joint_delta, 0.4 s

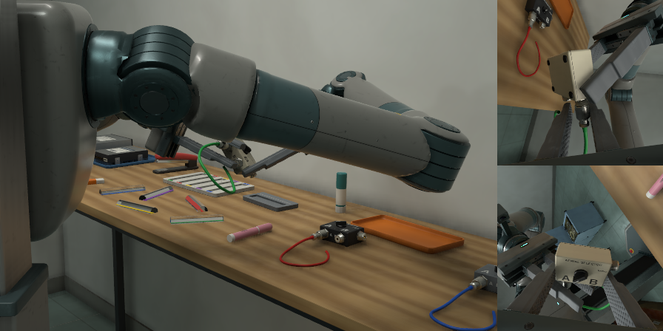R joints 31 69 -23 101 140 -95 42, 432 -342 982, -29 86 -41, -38 -50 -78, 75. L joints 60 -2 -67 98 -84 54 -111, 389 -335 986, -42 -84 -35, 4 -40 91, 27. Torso joints 636. Camera -847 -363 1218, 98 0 -20, 0 -100 0

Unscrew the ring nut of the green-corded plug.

R500499501496505496499490 L510531523516530521493499
